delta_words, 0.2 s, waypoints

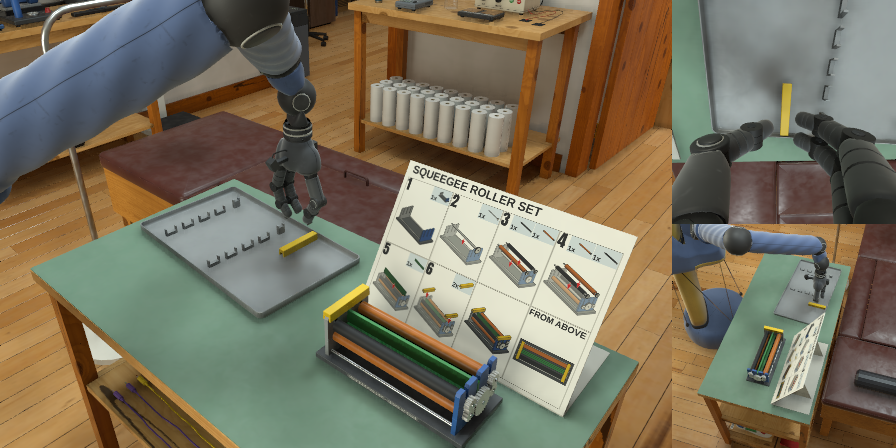R -89 648 1144, -2 100 3, -71 -4 71, 27, tips 0 -25 177, 15 24 178, -15 24 178. Base. Camera 1548, -1 51 86, 100 1 0

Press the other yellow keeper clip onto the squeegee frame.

R left 2 down 12 open 1t500499500i500500500m500500500 B500500500
